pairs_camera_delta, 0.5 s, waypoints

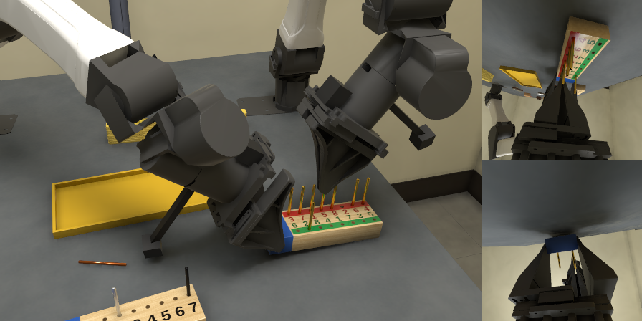R 34 89 643, 77 37 52, -29 -52 80, 50. L 109 31 649, -59 75 31, 26 54 -80, 2. Camera 461, 0 -83 -56

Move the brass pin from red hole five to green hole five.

R: grip=-10 | L: position x=+0 y=-6 z=-5 rotation rx=+0.4 ry=+0.2 rz=+0.2 grip=-2
